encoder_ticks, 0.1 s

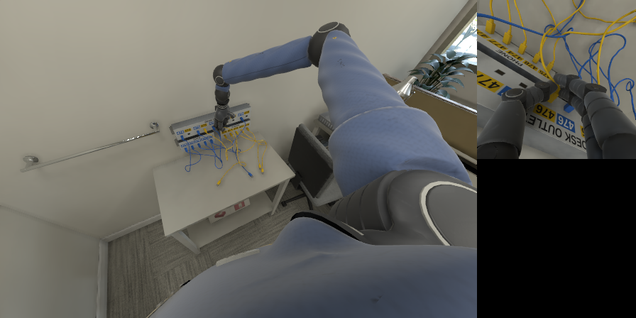R joints 97 39 -117 87 -60 -2 17, 899 -316 240, 19 1 -98, -50 86 -9, 0, tips 0 -9 174, 15 3 176, -15 14 179. Torso joints 892. Base. Head -27 51. Camera 119 -43 922, 56 -28 -78, -45 -89 0
3148,2496,713,3033,1371,2028,2240,0,0,-9,174,15,3,176,-15,14,179,892,0,0,2048,1742,2628

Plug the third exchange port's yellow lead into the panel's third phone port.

3146,2489,713,3023,1375,2026,2237,0,0,20,157,15,-19,164,-15,-20,162,891,0,0,2048,1742,2628
